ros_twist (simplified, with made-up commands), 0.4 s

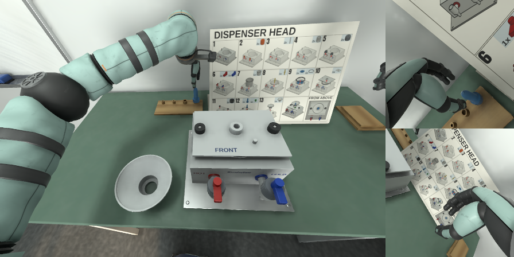R 531 -313 222, 0 0 -100, 91 42 0, 31, tips 12 18 104, 20 61 105, 5 61 105. L 732 91 112, 0 0 -100, -100 0 0, 42, tips 13 -12 105, 20 -66 105, 5 -67 105. Base. Camera 262 13 385, 64 14 -75, 15 -99 -6

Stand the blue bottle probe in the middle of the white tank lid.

right_twist: {linear: {x: 0.000, y: 0.000, z: 0.000}, angular: {x: 0.00, y: 0.00, z: 0.00}}
right_gripper: {position: 0.031}
right_thumb: {thumb_x: 0.000, thumb_y: 0.000, thumb_z: 0.000}
right_index: {index_x: 0.000, index_y: 0.000, index_z: 0.000}
right_middle: {middle_x: 0.000, middle_y: 0.000, middle_z: 0.000}
left_twist: {linear: {x: -0.001, y: -0.001, z: -0.093}, angular: {x: 0.00, y: 0.00, z: 0.00}}
left_gripper: {position: 0.042}
left_thumb: {thumb_x: 0.000, thumb_y: 0.000, thumb_z: 0.000}
left_index: {index_x: 0.000, index_y: 0.000, index_z: 0.000}
left_middle: {middle_x: 0.000, middle_y: 0.000, middle_z: 0.000}
cmd_vel: {linear: {x: 0.000, y: 0.000}, angular: {z: 0.000}}
